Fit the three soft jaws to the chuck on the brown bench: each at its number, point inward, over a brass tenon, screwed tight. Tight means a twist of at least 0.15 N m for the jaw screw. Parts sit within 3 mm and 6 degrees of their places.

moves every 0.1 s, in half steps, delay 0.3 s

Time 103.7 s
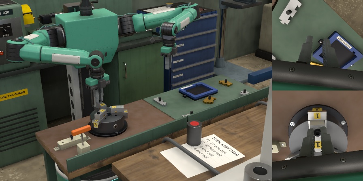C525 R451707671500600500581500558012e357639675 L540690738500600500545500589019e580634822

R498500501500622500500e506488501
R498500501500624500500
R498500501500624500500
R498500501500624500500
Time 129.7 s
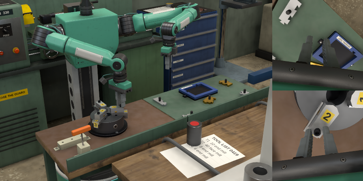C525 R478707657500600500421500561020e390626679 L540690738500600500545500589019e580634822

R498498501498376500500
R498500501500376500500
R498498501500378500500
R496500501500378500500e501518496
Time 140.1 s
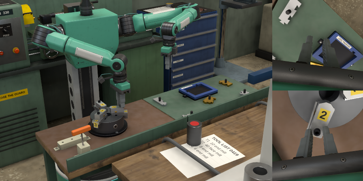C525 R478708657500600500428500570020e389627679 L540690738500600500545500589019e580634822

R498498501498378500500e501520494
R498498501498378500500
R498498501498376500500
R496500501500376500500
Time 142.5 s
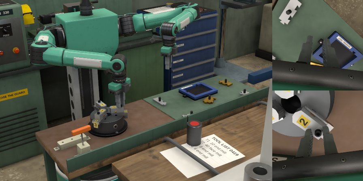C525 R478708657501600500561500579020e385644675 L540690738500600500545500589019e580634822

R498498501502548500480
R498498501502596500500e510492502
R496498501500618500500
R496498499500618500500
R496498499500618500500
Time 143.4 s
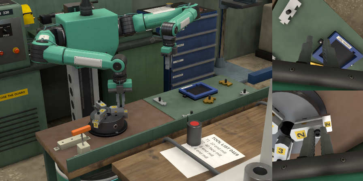C525 R478708657500600500598500482011e386641675 L540690738500600500545500589019e580634822

R496498501500618500500
R496498501500620500500
R496498501500620500500
R496498501500618500500e507486504
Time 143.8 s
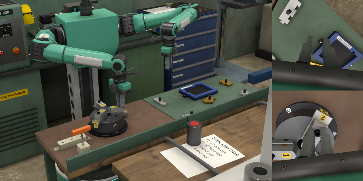C525 R478708657500600500551500414011e386638676 L541690738500600500545500589019e580634822

R496498501500618500500
R496498501500618500500
R496498501500618498500
R495498503500618498500
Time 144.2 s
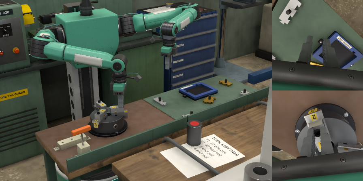C525 R478708657500600500467500405011e387635676 L540690738500600500545500589019e580634822

R497498503500618498500e513484505
R497498503502618500500
R497498503502620500500
R497498503502618499500
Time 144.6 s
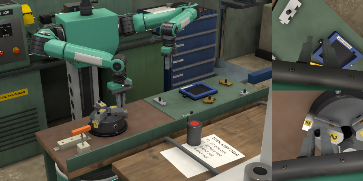C525 R478708657500600499407500463011e388632677 L540690738500600500545500589019e580634822

R497498503500616498500
R497498503500602500500e513484507
R497498503500582500500
R498498501500560500500
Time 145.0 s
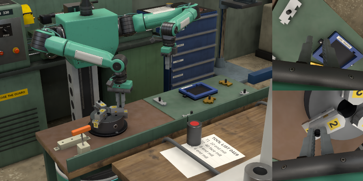C525 R478708657500600500412500547011e389628678 L540690738500600500545500589019e580634822

R496498501500540500500
R496498501500520500500
hold
hold
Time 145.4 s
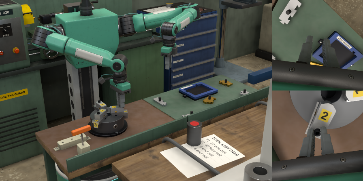C525 R478708657500600499448500585012e390626680 L541690738500600500545500589019e580634822

R496498501500502500511
hold
hold
hold
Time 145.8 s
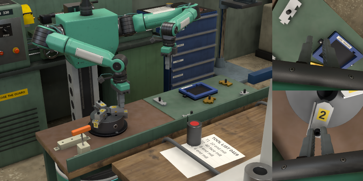C525 R478708657500600499452500588012e390625680 L540690738500600500545500589019e580634822

R498496501
R498486501
R498474501
R490454498
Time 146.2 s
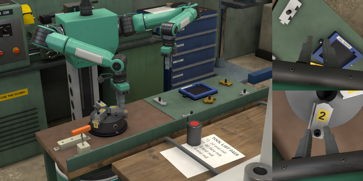C525 R477708657500600499453500588023e390625680 L540690738500600500545500589019e580634822

R475440492500500498527
R448430477
R420432464
R400444453
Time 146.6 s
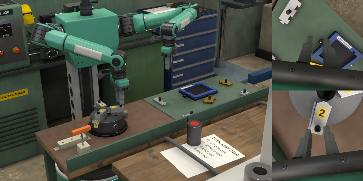C525 R476700656500600499453500588037e387621680 L541690738500600500545500589019e580634822

R396458452e425484502
R420476464e446492503
R450490478
R476498490
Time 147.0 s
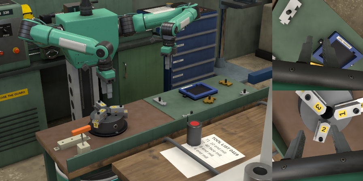C525 R457688647501600500453501588050e370616681 L540690738500600500545500589019e580634822

hold
hold
hold
hold
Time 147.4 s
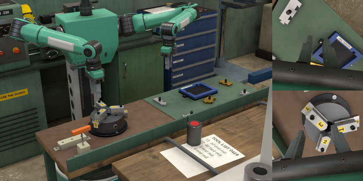C525 R451687644500600500453500588050e365616681 L540690738500600500545500589019e580634822

hold
hold
hold
hold
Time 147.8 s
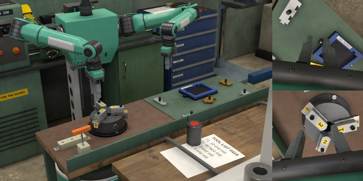C525 R451687644500600500453500588050e365616681 L540690738500600500545500589019e580634822

hold
hold
hold
hold
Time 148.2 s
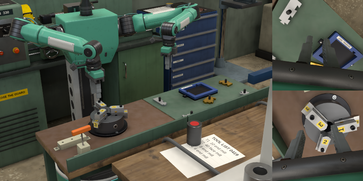C525 R451687644500600500453500588050e365616681 L540690738500600500545500589019e580634822

done
